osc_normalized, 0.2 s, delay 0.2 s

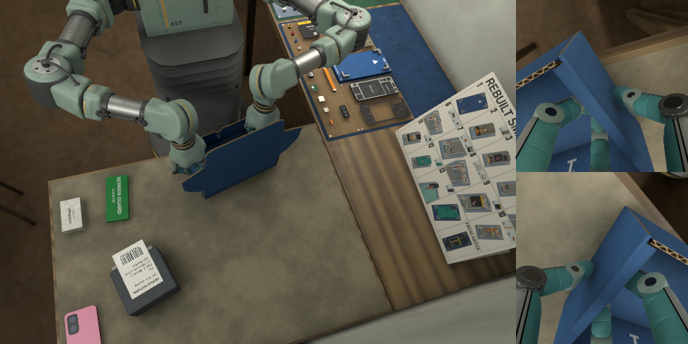R 540 -92 882, 5 6 -100, -21 98 5, 2, tips 0 -17 144, 4 2 144, -5 2 145. L 495 111 887, 8 -4 -100, -21 98 -6, 10, tips 0 20 146, 3 -7 145, -8 -7 144. Base. Camera 963 -97 1769, -38 18 -91, 28 96 7

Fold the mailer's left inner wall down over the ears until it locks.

[0.000, 0.000, 0.000, 0.000, 0.000, 0.000, 0.74, 0.000, 0.000, 0.000, 0.000, 0.000, 0.000, 0.000, 0.000, 0.000, 0.002, 0.003, -0.011, 0.000, 0.000, 0.000, 0.83, 0.000, 0.001, 0.004, 0.005, -0.003, 0.008, -0.003, -0.005, 0.008, 0.000, 0.000, 0.000]
